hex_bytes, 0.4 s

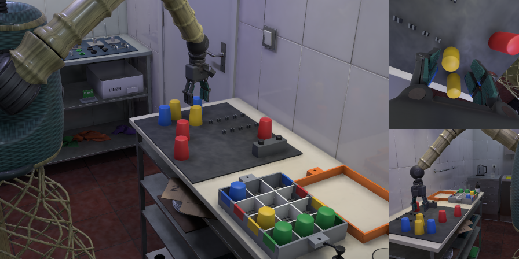R 16 718 1769, 0 100 -1, -80 -1 -60, 67. Base. Camera 841, 0 44 90, 100 -1 0

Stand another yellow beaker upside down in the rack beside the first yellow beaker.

7847C88017F58097E667E800800800
